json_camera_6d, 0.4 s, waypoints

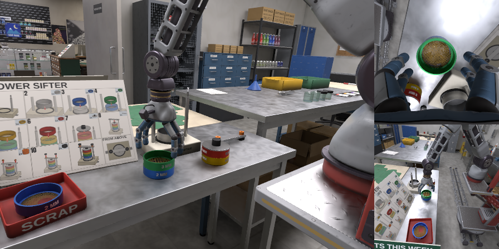R -87 71 752, -6 95 29, -89 -18 41, 108, tips 19 -63 146, 18 62 146, -18 62 146, -18 -62 147. Base. Camera 382, 6 -95 -29
{"arm": {"position": [-0.087, 0.071, 0.752], "rotation": [-0.446, 0.236, -0.863, -0.893, -0.182, 0.412], "gripper": 0.108, "thumb": [0.019, -0.063, 0.146], "index": [0.018, 0.062, 0.146], "middle": [-0.018, 0.062, 0.146], "ring": [-0.018, -0.062, 0.147]}, "base": [0.000, 0.000, 0.000]}

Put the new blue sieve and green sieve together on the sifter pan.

{"arm": {"position": [-0.092, 0.132, 0.772], "rotation": [-0.446, 0.237, -0.863, -0.893, -0.182, 0.412], "gripper": 0.108, "thumb": [0.019, -0.062, 0.147], "index": [0.018, 0.061, 0.147], "middle": [-0.018, 0.062, 0.146], "ring": [-0.018, -0.063, 0.146]}, "base": [0.000, 0.000, 0.000]}
